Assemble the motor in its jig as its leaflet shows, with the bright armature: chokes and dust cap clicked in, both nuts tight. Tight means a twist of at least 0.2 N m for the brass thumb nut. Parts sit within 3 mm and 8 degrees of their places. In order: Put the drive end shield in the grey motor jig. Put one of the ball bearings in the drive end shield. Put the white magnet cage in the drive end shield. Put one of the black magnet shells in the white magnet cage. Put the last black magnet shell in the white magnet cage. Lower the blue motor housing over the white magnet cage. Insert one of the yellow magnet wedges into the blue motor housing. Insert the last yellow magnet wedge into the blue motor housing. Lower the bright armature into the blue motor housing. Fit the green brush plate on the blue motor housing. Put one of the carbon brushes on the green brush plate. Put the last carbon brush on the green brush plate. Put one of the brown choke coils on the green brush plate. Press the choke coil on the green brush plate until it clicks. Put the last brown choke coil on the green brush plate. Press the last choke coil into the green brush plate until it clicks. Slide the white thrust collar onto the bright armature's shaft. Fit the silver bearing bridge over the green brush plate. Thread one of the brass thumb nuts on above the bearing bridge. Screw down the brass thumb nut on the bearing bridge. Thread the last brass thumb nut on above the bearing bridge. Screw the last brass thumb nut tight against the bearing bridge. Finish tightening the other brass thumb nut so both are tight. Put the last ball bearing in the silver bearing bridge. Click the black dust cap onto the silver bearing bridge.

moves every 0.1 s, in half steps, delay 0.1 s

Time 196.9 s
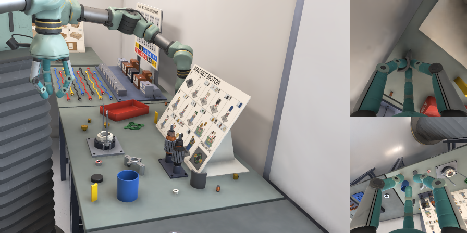C521 R426574471500600500550500587024t500480647i517510647m483510647e377525421 L523633625514599507493508401009t500512647i511494647m489494647e453545641

Lt500499499i499501499m501500499
Lt500496498i494504497m505502497
Lt500492497i490506495m509504495
hold
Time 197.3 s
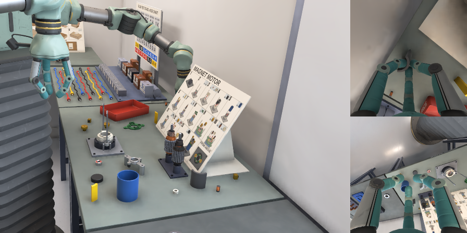C521 R426574471500600500550500587024t500480647i517510647m483510647e377525421 L523633625514599507493508401006t500511646i511494647m491495646e453545641

Li491506495m507503496
L498492499
L498488499
L498480499m506501497
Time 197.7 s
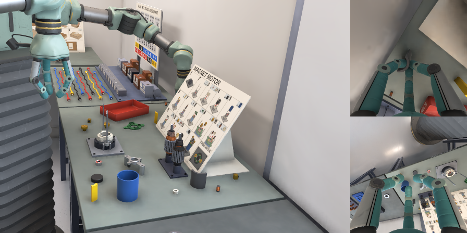C521 R426574471500600500550500587024t500480647i517510647m483510647e377525421 L523633625514599507493508401003t500509646i510494647m492497646e453545641

L496476499
L496474499
L496478499
L496484499
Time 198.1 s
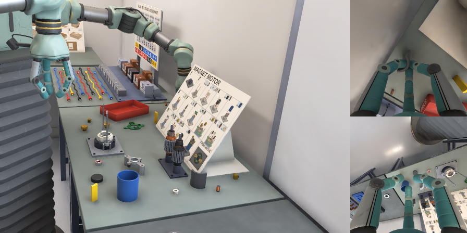C521 R426574471500600500550500587024t500480647i517510647m483510647e377525421 L523630625514599507493508401003t500509646i510494647m492497645e452544642

L497490500
hold
hold
Li490506494m506500497
